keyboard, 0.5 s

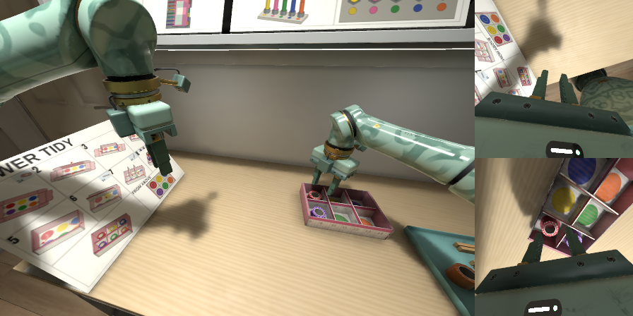R 274 354 373, 1 100 1, 50 0 -87, 44. L -147 180 250, 1 100 1, 69 0 -72, 24. Base. Camera 1236, 0 55 83, 100 0 0

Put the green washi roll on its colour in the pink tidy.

R> d76 r10 s72 z4
